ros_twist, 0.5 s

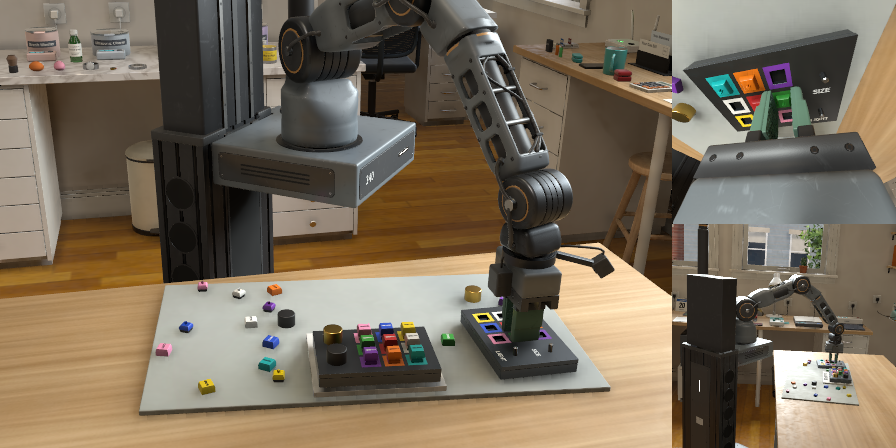R 506 -290 846, 0 0 -100, 58 -81 0, 19. Base. Camera 664 -1269 1392, -38 84 -38, 91 41 1

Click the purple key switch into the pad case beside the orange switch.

twist: {linear: {x: -0.004, y: -0.001, z: 0.024}, angular: {x: 0.00, y: 0.00, z: -0.01}}
gripper: {position: 0.019}
cmd_vel: {linear: {x: 0.000, y: 0.000}, angular: {z: 0.000}}
